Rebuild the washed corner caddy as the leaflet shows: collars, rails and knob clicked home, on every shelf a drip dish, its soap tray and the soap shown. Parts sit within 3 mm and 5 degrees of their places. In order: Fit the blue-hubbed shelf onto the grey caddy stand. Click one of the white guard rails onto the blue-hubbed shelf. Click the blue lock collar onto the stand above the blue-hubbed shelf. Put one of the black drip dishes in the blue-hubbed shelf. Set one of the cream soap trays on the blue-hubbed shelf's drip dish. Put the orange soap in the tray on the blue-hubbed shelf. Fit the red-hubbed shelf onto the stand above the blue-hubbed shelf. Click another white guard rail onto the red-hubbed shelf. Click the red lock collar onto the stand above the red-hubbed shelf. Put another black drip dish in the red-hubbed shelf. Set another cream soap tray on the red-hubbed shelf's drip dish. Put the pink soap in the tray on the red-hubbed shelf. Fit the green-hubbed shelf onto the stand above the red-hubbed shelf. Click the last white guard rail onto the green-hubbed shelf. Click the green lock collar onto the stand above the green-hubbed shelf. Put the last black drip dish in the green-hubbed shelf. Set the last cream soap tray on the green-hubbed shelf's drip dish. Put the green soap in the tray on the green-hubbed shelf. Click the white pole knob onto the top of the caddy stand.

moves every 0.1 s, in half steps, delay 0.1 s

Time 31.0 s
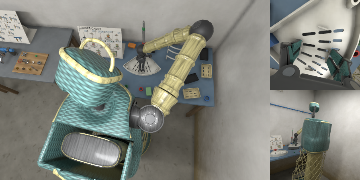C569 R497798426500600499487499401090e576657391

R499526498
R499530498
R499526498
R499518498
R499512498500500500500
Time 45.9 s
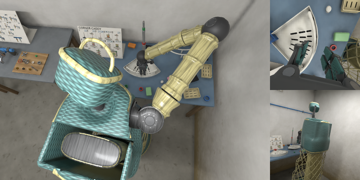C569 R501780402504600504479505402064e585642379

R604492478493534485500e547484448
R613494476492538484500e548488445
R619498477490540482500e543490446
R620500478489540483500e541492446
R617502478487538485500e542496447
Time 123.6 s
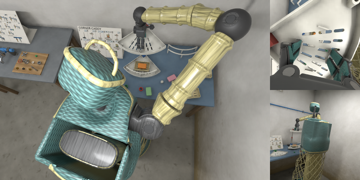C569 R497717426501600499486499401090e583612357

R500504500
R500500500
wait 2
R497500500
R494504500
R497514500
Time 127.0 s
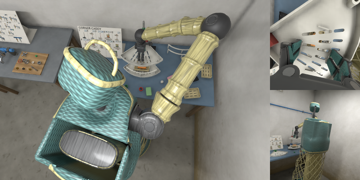C569 R496758426501600500486500401090e579631373

R500524497e496512510
R499516499e499512507
R500510497e499508504
R500510497503500500500e497502503
R499510496506500500500e496498501
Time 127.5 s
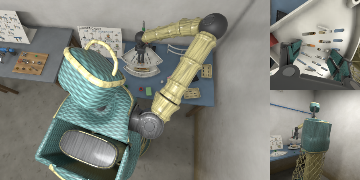C569 R496764426501600500486500401090e578633375

Re496498501
hold
hold
R499500496
R499498499500500500500
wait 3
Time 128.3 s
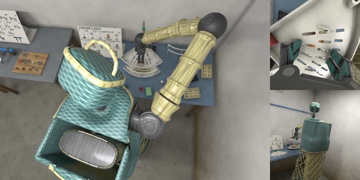C569 R496765426501600503486503401090e577632375

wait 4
R500498500500500500514
R500500500
hold
hold
hold
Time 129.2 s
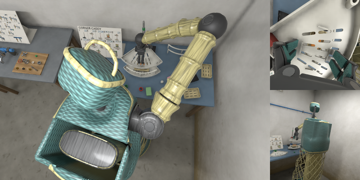C569 R496765426501600503486503401104e577633375

R499486499
R499468496
R501452499
R506446500500500500460
R521448507499500499460
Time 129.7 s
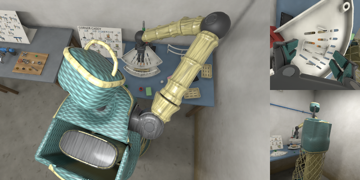C569 R497758426501600503486503401103e578629373

R544450518499500499460
R571456528499500501460
R594462533499500501474
R602472533
R596482533
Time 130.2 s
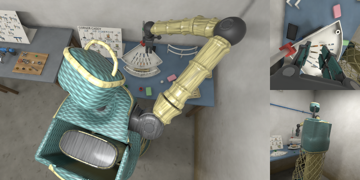C569 R514745432501600502486502401036e589626362

R589492535499500499500
R588502533
R589514532
R591524531
R588534531499500499500
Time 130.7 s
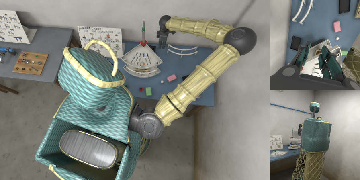C569 R540746441501600501486501401036e600631353

R582542531
R582552531
R584564529500500500500
R586574529
R588580531
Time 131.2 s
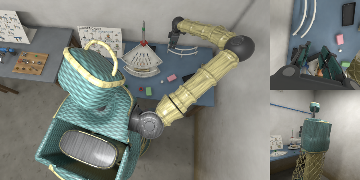C569 R563760450500600499486499401036e606643352

R584582529
R577578525500500497500
R562570519
R547558515501500499500
R530544510
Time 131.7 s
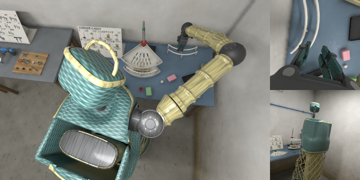C569 R584781456500600498486498401036e608660356

R516530504
R507518501
R503508500
hold
hold
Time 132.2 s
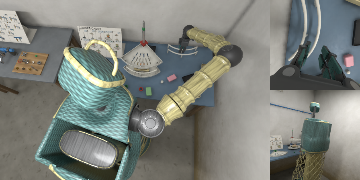C569 R588787457500600499486499401036e608665357

R506518500
R514538497
R518554496
R518562496
R517556497
